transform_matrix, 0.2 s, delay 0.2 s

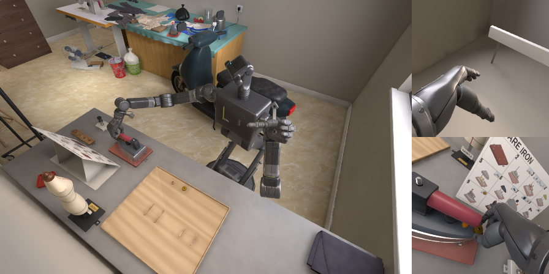R 577 -519 103, -2 1 -100, 99 11 -2, 11, tips 14 28 124, 16 63 125, 7 45 70, -10 42 62, -21 41 56. L 412 309 663, 84 -32 44, 0 -81 -59, 96, tips 15 12 123, 21 -106 124, 4 -106 125, -13 -107 122, -28 -104 102. Base. Camera 871 462 1088, -51 -44 -74, -67 74 3
right matrix: -0.108 0.994 -0.019 0.577 0.994 0.108 0.009 -0.519 0.011 -0.018 -1.000 0.103; gripper: 0.011; thumb: 0.014 0.028 0.124; index: 0.016 0.063 0.125; middle: 0.007 0.045 0.070; ring: -0.010 0.042 0.062; little: -0.021 0.041 0.056
left matrix: -0.546 -0.002 0.838 0.412 -0.491 -0.810 -0.321 0.309 0.679 -0.586 0.441 0.663; gripper: 0.096; thumb: 0.015 0.012 0.123; index: 0.021 -0.106 0.124; middle: 0.004 -0.106 0.125; ring: -0.013 -0.107 0.122; little: -0.028 -0.104 0.102
base: 0.000 0.000 0.000

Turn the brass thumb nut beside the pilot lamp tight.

right matrix: -0.107 0.994 -0.020 0.577 0.994 0.107 0.008 -0.519 0.011 -0.019 -1.000 0.103; gripper: 0.016; thumb: 0.005 0.026 0.124; index: 0.024 0.067 0.125; middle: 0.007 0.045 0.069; ring: -0.010 0.042 0.061
left matrix: -0.546 -0.002 0.838 0.412 -0.490 -0.810 -0.321 0.309 0.679 -0.586 0.441 0.663
